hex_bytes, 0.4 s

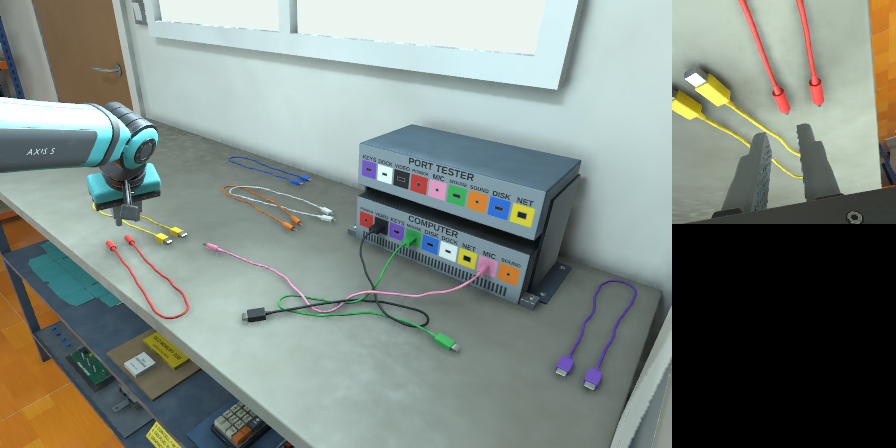R -404 396 780, -32 85 42, -80 1 -61, 22. Base. Camera 465, 1 46 89, 100 -1 0

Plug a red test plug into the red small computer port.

8098007F480880C7FECC0800800800
